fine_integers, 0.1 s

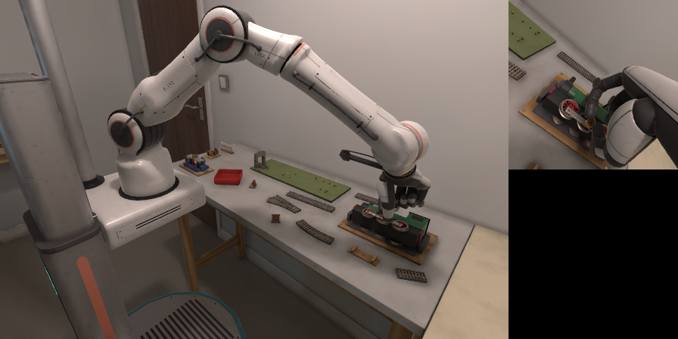R 475 -549 936, 2 0 -100, 100 5 2, 0, tips 13 56 154, 37 77 157, 9 63 99, -14 59 89, -31 57 80. Camera -232 -722 1376, 65 63 -42, 69 -72 -2
47462,-54886,93629,21506,22698,192,0,1339,5638,15450,3718,7655,15671,901,6282,9922,-1370,5899,8860,-3058,5704,7967

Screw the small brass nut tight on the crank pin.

47403,-54946,93582,21510,22696,186,0,2164,6233,15218,3245,6798,15220,899,6280,9887,-1376,5876,8816,-3006,5707,7934
